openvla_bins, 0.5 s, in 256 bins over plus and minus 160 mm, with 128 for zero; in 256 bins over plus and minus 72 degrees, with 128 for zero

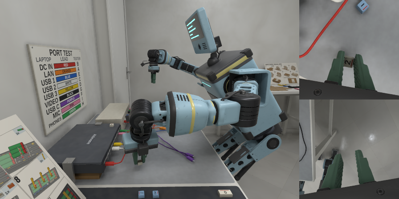R 29 -141 1315, 0 97 23, -33 -22 92, 23. L -37 217 606, -7 83 55, 96 -10 27, 18. Base. Camera 398, -3 -97 -25

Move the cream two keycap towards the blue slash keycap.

128 128 128 128 128 128 53 136 140 105 130 178 141 29 128 128 128
